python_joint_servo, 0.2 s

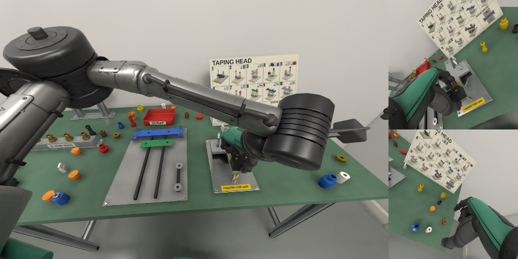R joints 85 92 -49 115 93 -77 14, 459 -379 216, -1 0 -100, 98 18 -1, 53, tips 15 0 124, 15 93 125, 6 44 74, -10 40 66, -22 39 60. L joints 118 13 -95 119 73 -100 119, 393 -50 113, 0 0 -100, -96 -28 0, 39, tips 15 -19 124, 24 -73 125, 6 -73 125, -10 -41 63, -21 -40 57. Torso joints 203. Base. Head 12 31. Camera 165 18 405, 74 18 -65, 20 -98 -4
right.servo_j([1.479, 1.608, -0.855, 2.007, 1.615, -1.352, 0.253])
right.gripper.move(0.053)
right.move_thumb(0.015, 0.000, 0.124)
right.move_index(0.015, 0.093, 0.125)
right.move_middle(0.006, 0.044, 0.074)
right.move_ring(-0.010, 0.040, 0.066)
right.move_little(-0.022, 0.039, 0.060)
left.servo_j([2.053, 0.228, -1.650, 2.072, 1.269, -1.753, 2.082])
left.gripper.move(0.039)
left.move_thumb(0.015, -0.019, 0.124)
left.move_index(0.024, -0.073, 0.125)
left.move_middle(0.006, -0.073, 0.125)
left.move_ring(-0.010, -0.041, 0.063)
left.move_little(-0.021, -0.040, 0.057)
torso.move(0.203)
base.move(0.000, 0.000, 0.000)
head.move(0.208, 0.540)

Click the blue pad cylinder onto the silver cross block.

right.move_little(-0.021, 0.039, 0.059)
left.servo_j([2.063, 0.230, -1.638, 2.068, 1.283, -1.758, 2.073])
left.gripper.move(0.045)
left.move_thumb(0.015, -0.016, 0.124)
left.move_index(0.024, -0.078, 0.125)
left.move_middle(0.006, -0.078, 0.125)
left.move_ring(-0.010, -0.041, 0.065)
left.move_little(-0.021, -0.040, 0.059)
